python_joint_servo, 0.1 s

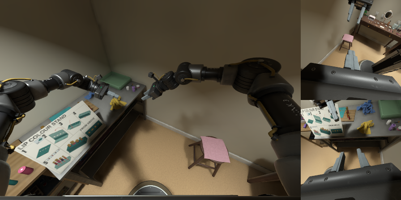R joints 94 19 -106 89 -31 6 -90, 609 35 1190, 19 68 -71, 96 -27 0, 38. L joints 85 40 -104 63 -38 61 -140, 620 222 1175, -9 -88 -46, -99 11 0, 0. Torso joints 947. Base. Camera 132 0 1645, 70 0 -72, 0 -100 0
right.servo_j([1.635, 0.334, -1.843, 1.556, -0.535, 0.099, -1.578])
right.gripper.move(0.038)
left.servo_j([1.488, 0.692, -1.813, 1.100, -0.667, 1.064, -2.439])
left.gripper.move(0.000)
torso.move(0.947)
base.move(0.000, 0.000, 0.000)

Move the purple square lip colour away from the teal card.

right.servo_j([1.636, 0.331, -1.843, 1.556, -0.536, 0.097, -1.576])
left.servo_j([1.488, 0.694, -1.814, 1.099, -0.667, 1.067, -2.441])
base.move(0.045, 0.003, 0.125)
